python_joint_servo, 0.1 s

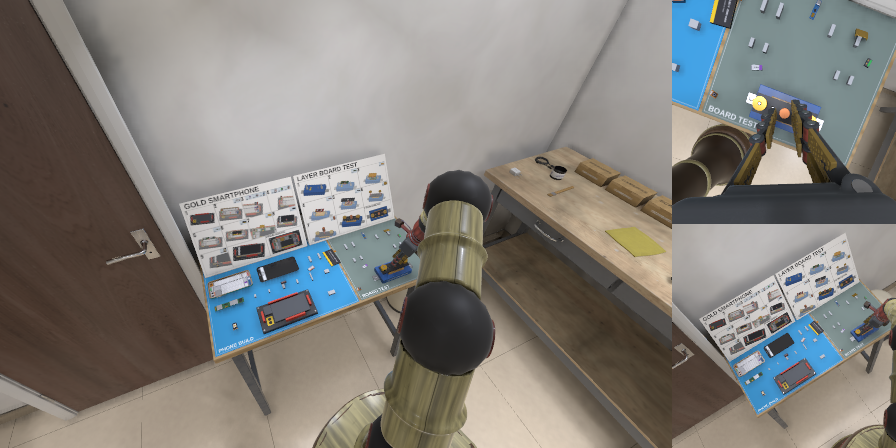R joints 58 30 42 71 34 32 88, 449 -524 78, 33 3 -94, 10 -100 0, 24. Torso joints 346. Camera 39 129 992, 54 -47 -70, -65 -76 0
arm.servo_j([1.020, 0.530, 0.732, 1.236, 0.587, 0.565, 1.533])
arm.gripper.move(0.024)
torso.move(0.346)

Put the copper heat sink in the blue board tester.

arm.servo_j([1.031, 0.461, 0.729, 1.287, 0.577, 0.583, 1.536])
arm.gripper.move(0.050)
